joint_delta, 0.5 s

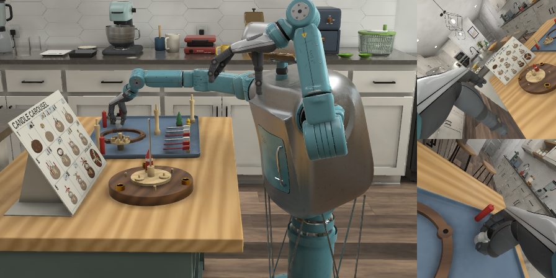R joints 96 74 -77 54 66 -58 34, 560 -718 30, 0 0 -100, 65 -76 0, 23, tips 16 27 124, 24 64 125, 7 65 125. L joints 112 60 -18 111 98 -114 27, 420 316 381, 23 -11 -97, -87 42 -26, 96, tips 15 12 123, 21 -106 124, 4 -106 125. Torso joints 146. Base. Camera 875 1480 626, -30 -91 -30, -95 31 0

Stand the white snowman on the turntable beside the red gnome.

R531555529685471407551485t500509498i499495499m500496498 B500500500
